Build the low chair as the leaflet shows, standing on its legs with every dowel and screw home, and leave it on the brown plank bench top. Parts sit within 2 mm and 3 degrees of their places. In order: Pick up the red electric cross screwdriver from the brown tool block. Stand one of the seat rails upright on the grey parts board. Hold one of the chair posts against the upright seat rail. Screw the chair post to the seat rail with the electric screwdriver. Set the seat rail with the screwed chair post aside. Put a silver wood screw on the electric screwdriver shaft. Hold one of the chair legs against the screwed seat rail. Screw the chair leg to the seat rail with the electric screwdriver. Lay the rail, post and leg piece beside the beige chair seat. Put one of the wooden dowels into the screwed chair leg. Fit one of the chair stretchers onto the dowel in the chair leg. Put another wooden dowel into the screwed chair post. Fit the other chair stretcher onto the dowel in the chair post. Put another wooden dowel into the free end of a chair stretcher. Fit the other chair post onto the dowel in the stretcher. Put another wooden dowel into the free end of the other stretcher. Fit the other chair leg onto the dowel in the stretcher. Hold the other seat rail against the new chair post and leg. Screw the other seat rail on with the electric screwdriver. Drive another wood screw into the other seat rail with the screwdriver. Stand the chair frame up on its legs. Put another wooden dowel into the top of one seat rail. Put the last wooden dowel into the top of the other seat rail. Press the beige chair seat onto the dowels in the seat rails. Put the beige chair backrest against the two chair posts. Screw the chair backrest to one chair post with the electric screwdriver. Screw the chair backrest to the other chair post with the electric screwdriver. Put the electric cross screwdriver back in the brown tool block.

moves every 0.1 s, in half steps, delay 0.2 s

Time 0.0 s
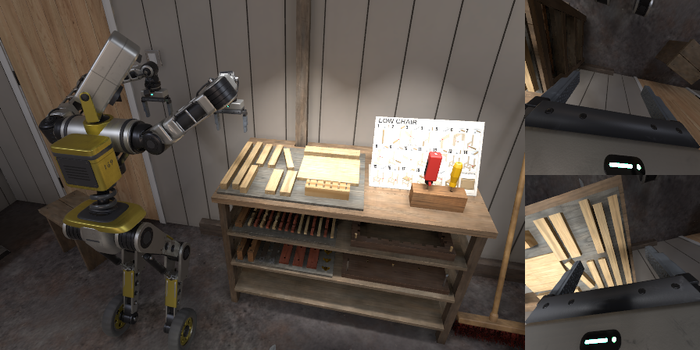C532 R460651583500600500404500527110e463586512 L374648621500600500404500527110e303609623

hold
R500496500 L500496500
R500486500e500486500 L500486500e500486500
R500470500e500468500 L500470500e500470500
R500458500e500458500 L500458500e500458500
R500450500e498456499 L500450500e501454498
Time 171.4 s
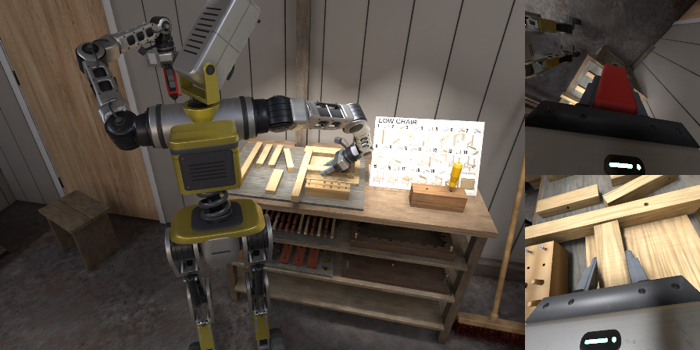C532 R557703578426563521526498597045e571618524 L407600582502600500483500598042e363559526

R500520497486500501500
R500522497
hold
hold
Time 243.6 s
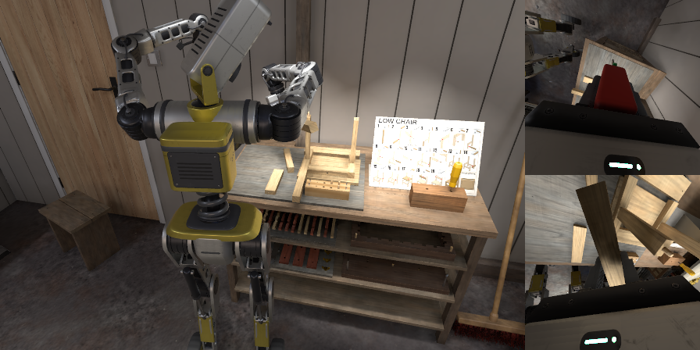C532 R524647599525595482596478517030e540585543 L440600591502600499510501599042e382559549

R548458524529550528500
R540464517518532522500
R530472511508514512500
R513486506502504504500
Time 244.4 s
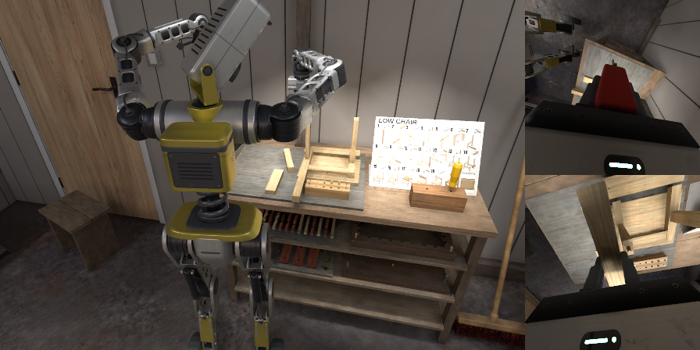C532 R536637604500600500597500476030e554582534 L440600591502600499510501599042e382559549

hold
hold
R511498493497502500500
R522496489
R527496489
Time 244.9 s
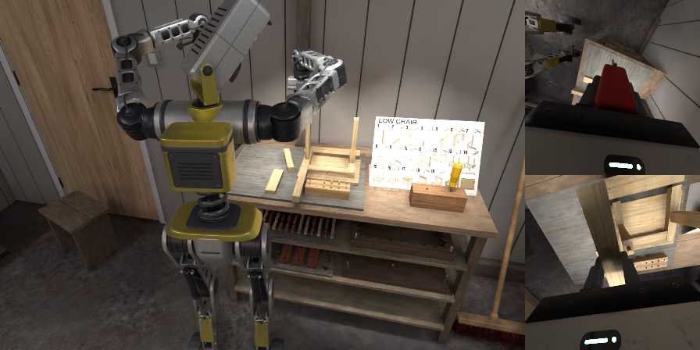C532 R536637604500600501597500476030e555582534 L440600591502600499510501599042e382559549

R527496489
R523498491
R518500491
R511508493
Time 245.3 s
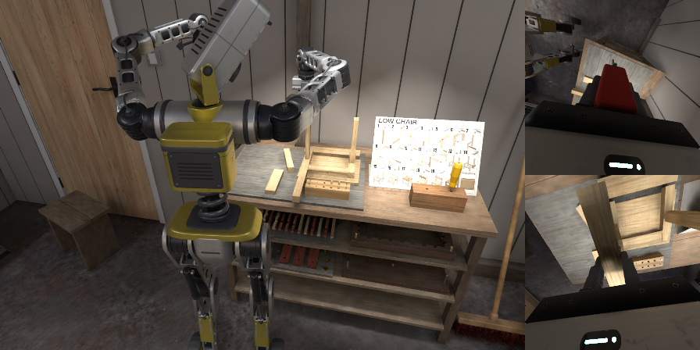C532 R542636602500600500597500475030e558582531 L440600591502600499510501599042e382559549

R504514498
R500516500
R498514499
R500510497
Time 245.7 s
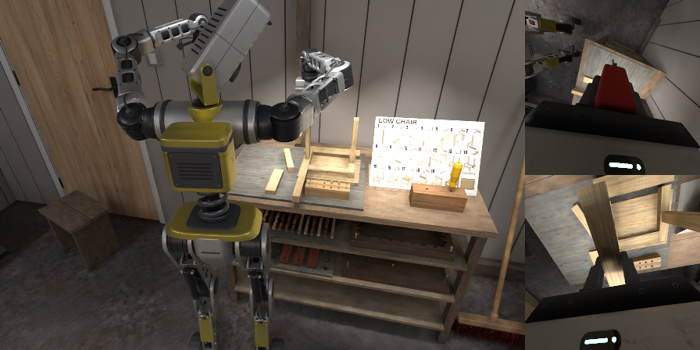C532 R544639601500600500597500475030e559583531 L440600591502600499510501599042e382559549

hold
hold
hold
R500510500
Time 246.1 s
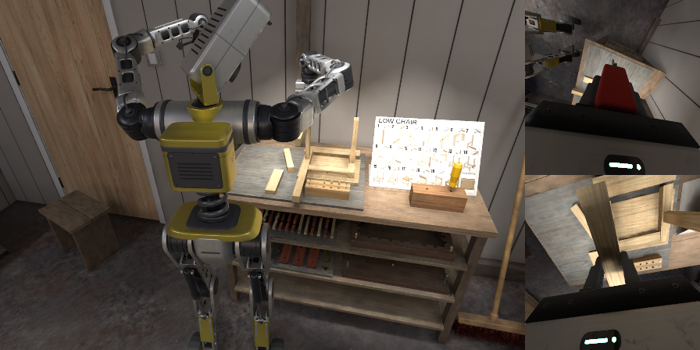C532 R543640601500600500597500475030e560584531 L440600591502600499510500599042e382559549

R500516500
R500522500
R500528500
R500532500
R503536500
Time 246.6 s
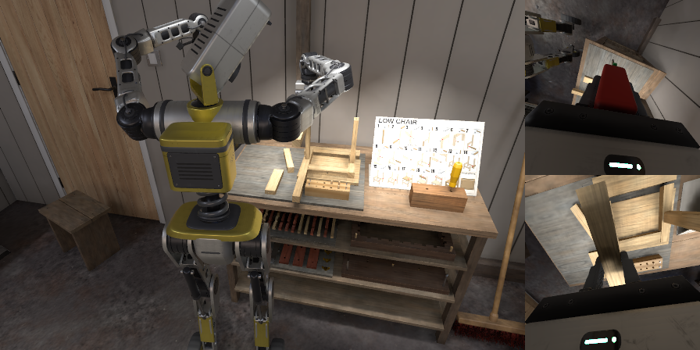C532 R543642601500600500597500475030e559585531 L440600591502600499510500599042e382559549

R503540500
R502542501
R500540500
hold
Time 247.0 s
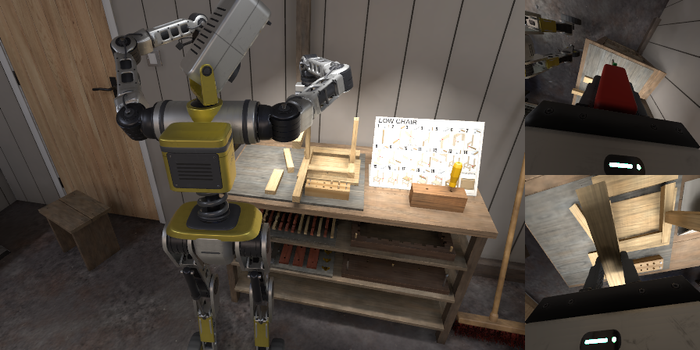C532 R543644601500600500597500475030e559586531 L440600591502600500510500599042e382559549

R503534500
hold
hold
R501518498e501500498
R501504498500500500515e504494495
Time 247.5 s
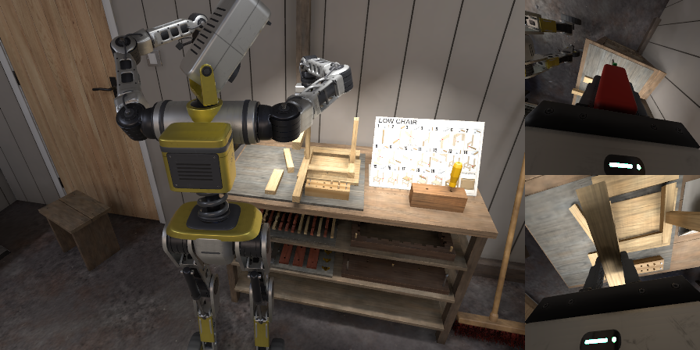C532 R543644601500600500597500475030e560586531 L439600591502600500510500599042e382559549

R501500498e504494495
hold
hold
hold
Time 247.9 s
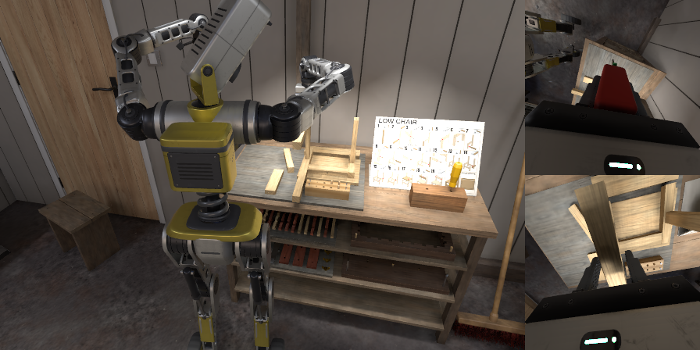C532 R544644601500600500597500475045e560585531 L440600592502600499510501599042e382559549

hold
R500498500
R500484500
R500464500
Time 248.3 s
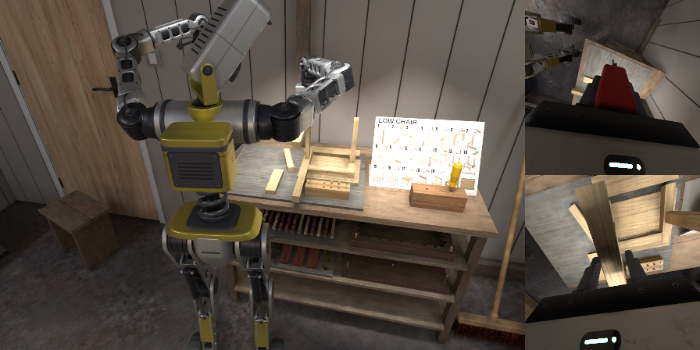C532 R544644601500600500597500475045e560584530 L440600591502600499510501599042e382559549

R500446500
R503440497
R516448493
R535468485
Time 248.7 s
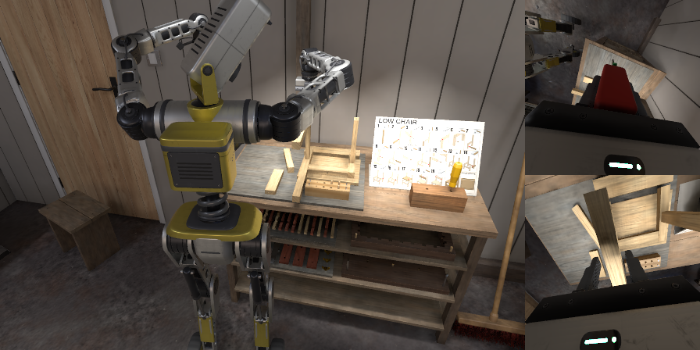C532 R544634601500600501597500475045e559580530 L440600591502600499510501599042e382559549

R553502466
R563536448
R557560436
R546572431500500500479
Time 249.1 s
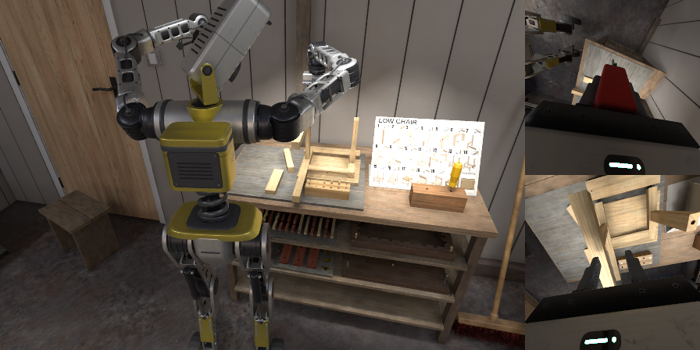C532 R554633594500600500597500475045e567581522 L440600591502600499510501599042e382559549

R529572436
R518566443499500502478
R514568445
R512574440
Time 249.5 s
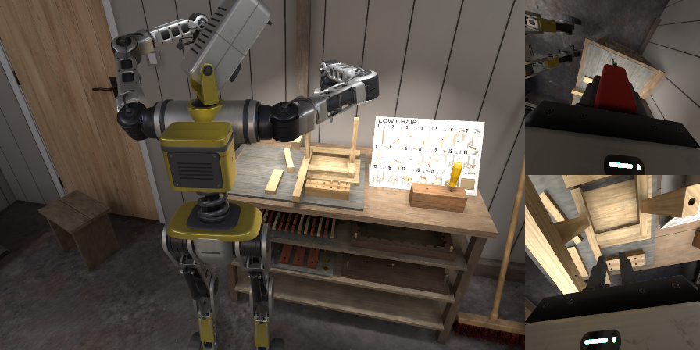C532 R562648580500600501597500475020e577587509 L440600591502600499510501599042e382559549

R507582434e523524449
R504588429e520524450
R501592429e518524450
R500592430
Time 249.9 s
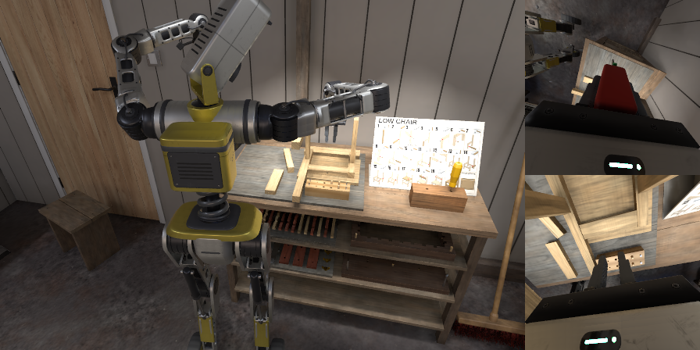C532 R563667565500600500597500475020e582593498 L440600591502600499510501599042e382559549

R500588433
R499580438
R501560452
R505538468
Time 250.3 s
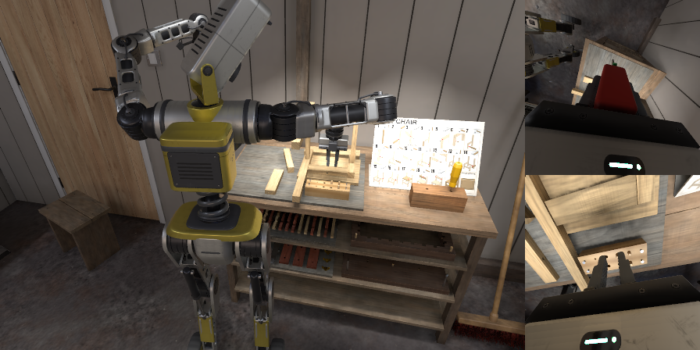C532 R563686551500600500597500475020e585598490 L440600591502600499510501599042e382559549

R504518485
R501506496
R500500500
hold
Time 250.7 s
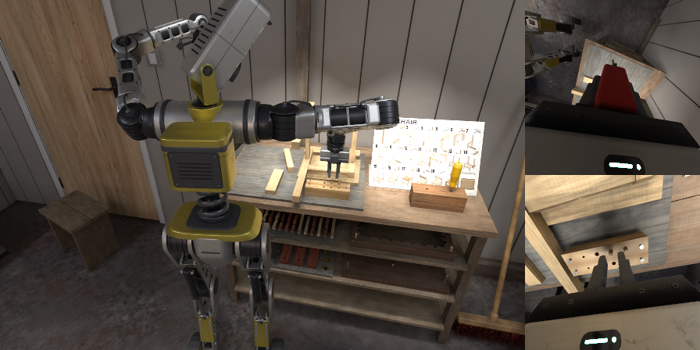C532 R564691546500600500597500475020e585600488 L440600591502600499510501599042e382559549

hold
R497510500500502500500
R496522499
R497526497
R498524499
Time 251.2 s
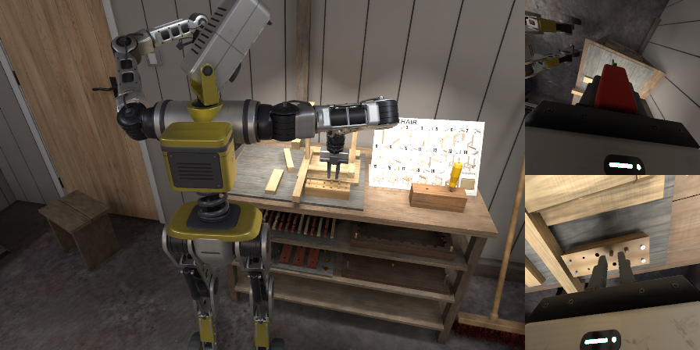C532 R563694546500600500597500474020e585600489 L440600591502600499510500599042e382559549

R498520499
R500514500
hold
hold
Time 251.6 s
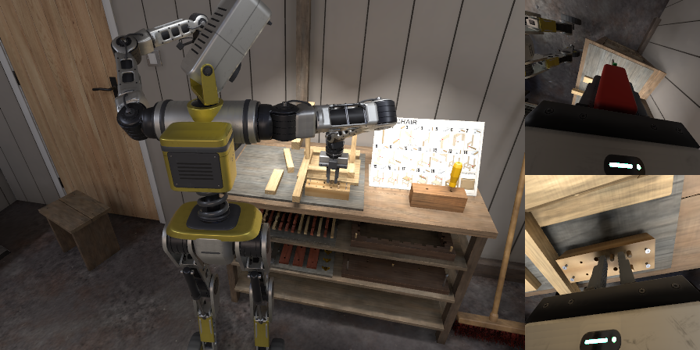C532 R563698546500600500597500474020e584601491 L440600591502600499510501599042e382559549

R500500500500500500480
hold
hold
hold
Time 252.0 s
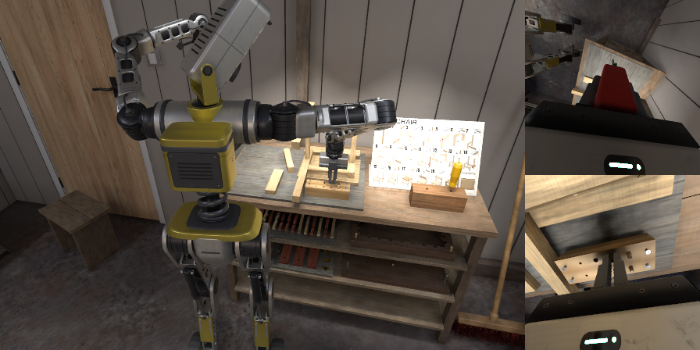C532 R563698546500600500597500474006e584601491 L440600591502600499510501599042e382559549

hold
hold
hold
R498490499
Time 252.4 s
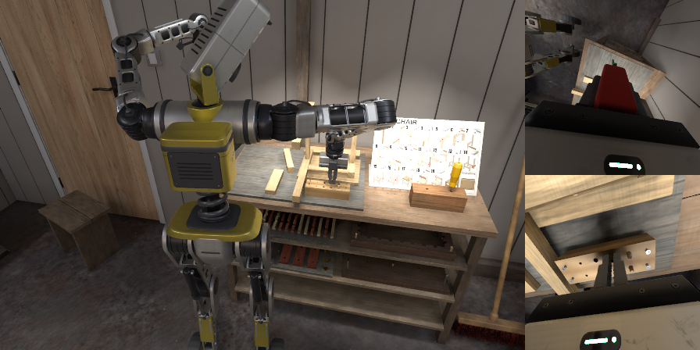C532 R563698546500600500597500474006e584601491 L440600591502600499510501599042e382559549

R498476499
R501468498
R502462501
R503448505498500499500
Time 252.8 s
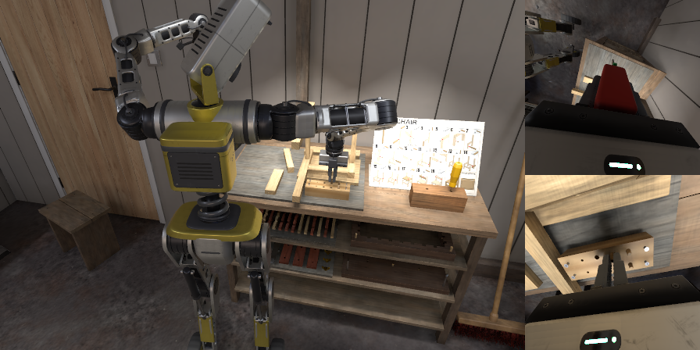C532 R563694546500600500597500474006e585600489 L440600591502600499510501599042e382559549

R509434508498502496500
R519422521496504492500
R532414537495504491500
R539416547495502491500
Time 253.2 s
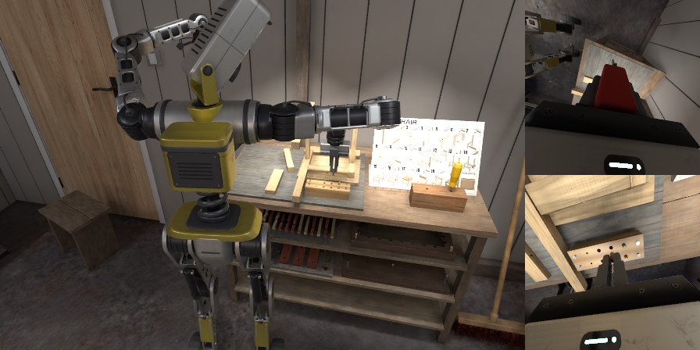C532 R566680548503600499596497473006e585598486 L440600591502600499510500599042e382559549

R542420553495500493500
R544422557495500496500
R544424559498498499500
R545428562500496500500
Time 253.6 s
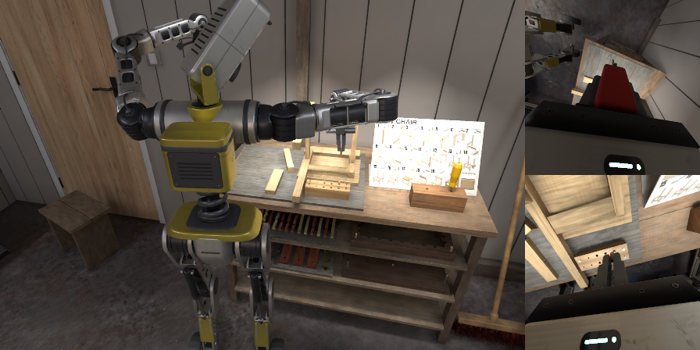C532 R575661560508600495596491472006e584594493 L440600591502600499510500599042e382559549

R545430565500496503500
R544432567501496506500
R543436568502496507500
R541446567505498507500
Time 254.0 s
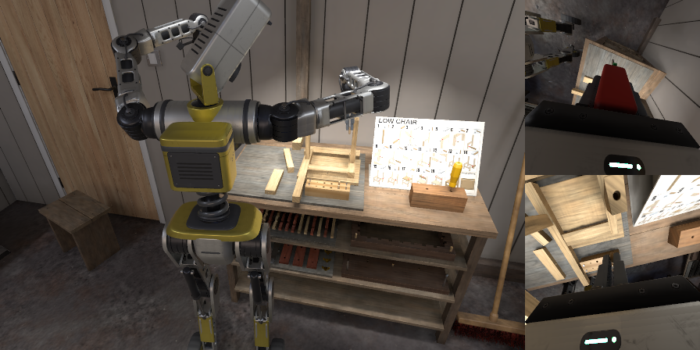C532 R585646574505600495597494475006e580590505 L440600591502600499510500599042e382559549

R538458564506500505500
R528480548506502502500
R517502527504504501500
R511508512
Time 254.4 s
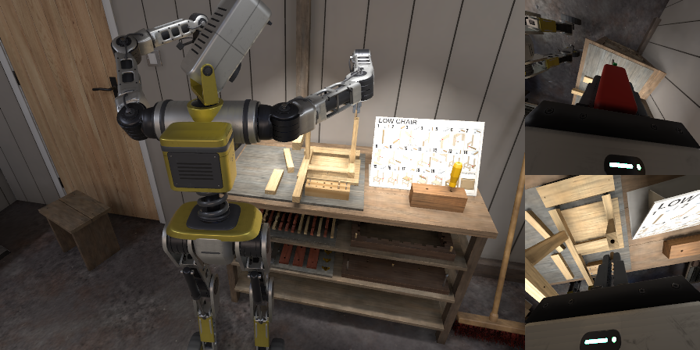C532 R592636587500600499597500476006e571587519 L440600591502600499510500599042e382559549

R505504504503500500500
hold
hold
hold
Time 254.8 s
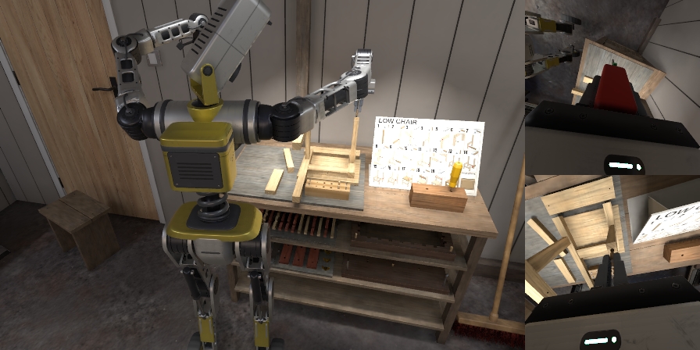C532 R593638589500600500597500475006e570588521 L440600591502600499510501599042e382559549

R501510498
R501518498498502499500
R500522500
R500520500
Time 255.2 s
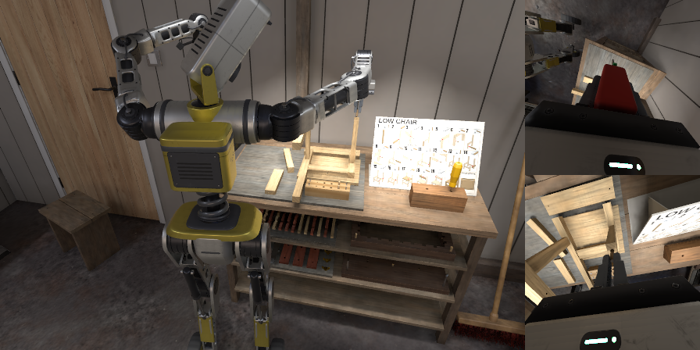C532 R593639589500600500597500474006e570588521 L440600591502600499510501599042e382559549

R500518500
R500518500
R501524498
R501528498
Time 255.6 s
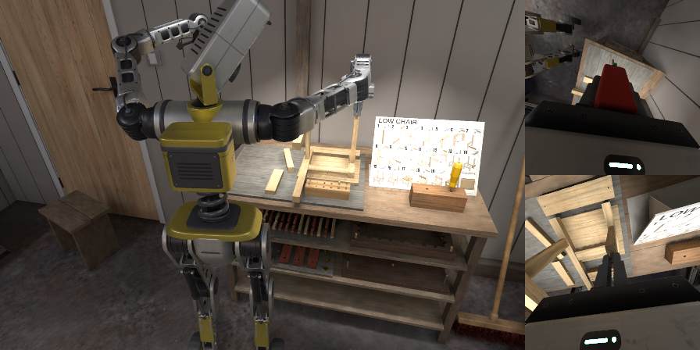C532 R593642589500600500597500474006e570590521 L440600591502600499510500599042e382559549

R503526500
hold
hold
hold
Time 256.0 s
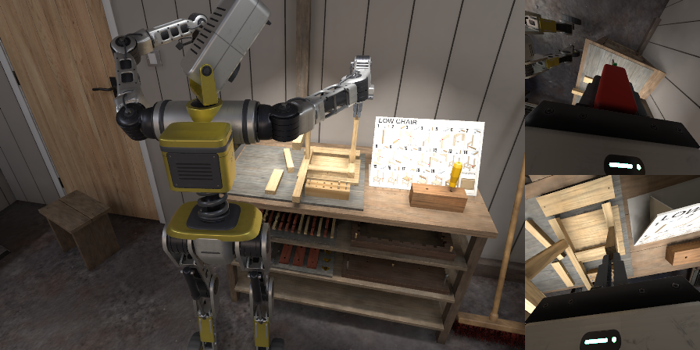C532 R593643589500600501597500474006e570590520 L439600591502600499510500599042e382559549

R501512498500500500500
R501504498500500500514e503492493
R501502498
R501500498
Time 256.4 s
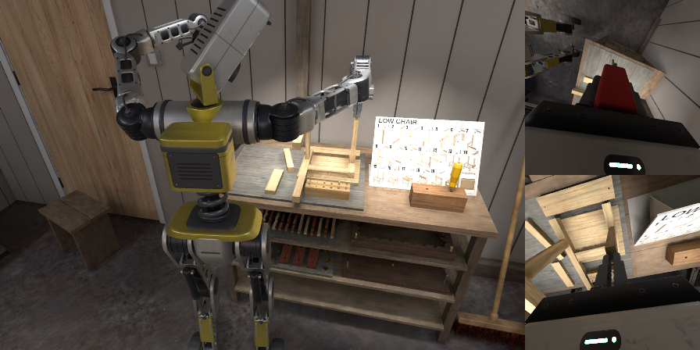C532 R593644589500600501597500474012e571590520 L440600591502600499510501599042e382559549

hold
hold
R500500500
R500498500
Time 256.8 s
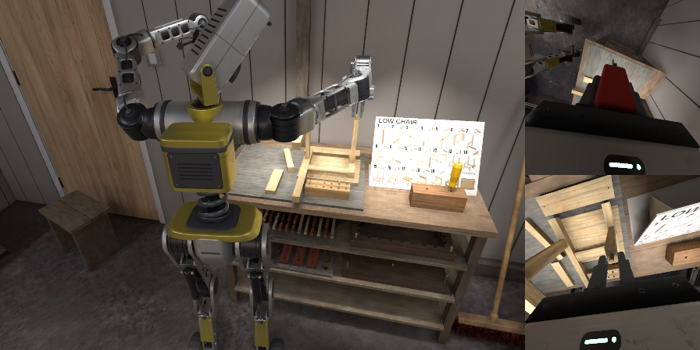C532 R593644589500600501597500474020e571589520 L440600591502600499510500599042e382559549

R500486500
R498470499
R497460497499500502500
R495458491495500503500
R484472469480500512500
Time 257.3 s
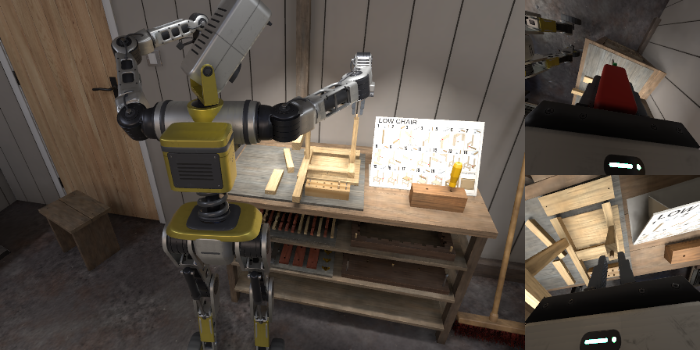C532 R593638588500600500597500474020e570587520 L440600591502600499510501599042e382559549

R476488444466502519500
R472492418455506523500
R474482399451510522500e506492489
R484470399460512514500e519466467
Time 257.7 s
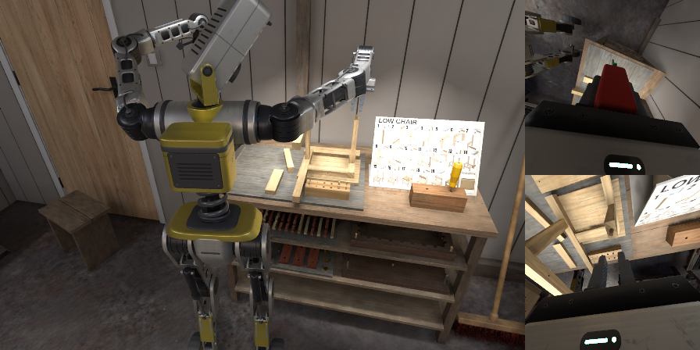C532 R588634577487597478596506471020e568586522 L440600591502600499510501599042e382559549

R496462407472512506500e524446448
R511464416488512498500e531448424
R524470426506512489500
R527496447518508484500
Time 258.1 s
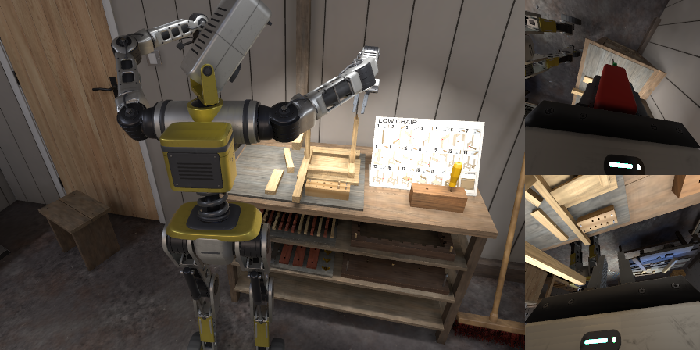C532 R587626557480590460592504462020e574577511 L440600591502600499510501599042e382559549

R526522472523502485500e537528419
R516534490519500490500e524530448
R510534498511500493500e513520472
R503522500504500498500
